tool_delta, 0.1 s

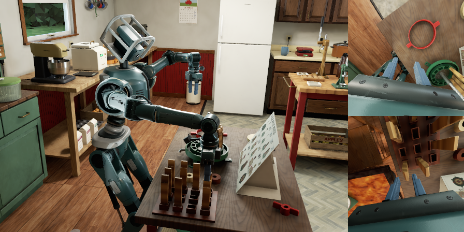R 140 617 1062, 1 100 -1, 19 0 98, 32. L 128 518 1894, 1 100 0, 59 -1 -81, 44. Base. Camera 799, 1 34 94, 100 -2 0

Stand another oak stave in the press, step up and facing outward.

R501501515 B500500500
